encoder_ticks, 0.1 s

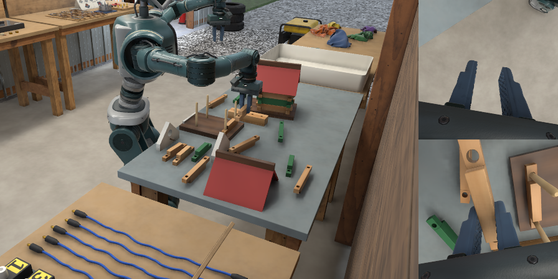R joints 98 54 -99 110 -87 86 -5, 434 -233 146, 0 -1 -100, -87 49 -1, 17. L joints 119 77 -96 113 -75 109 -35, 364 370 282, 0 2 -100, -95 -30 0, 28. Torso joints 433. Base. Camera 200 -1610 736, 6 88 -47, 100 -5 4
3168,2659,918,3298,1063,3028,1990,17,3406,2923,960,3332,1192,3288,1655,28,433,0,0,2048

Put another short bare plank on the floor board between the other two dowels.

3187,2624,942,3399,1093,3050,2127,0,3405,2923,959,3332,1191,3287,1654,28,433,0,0,2048
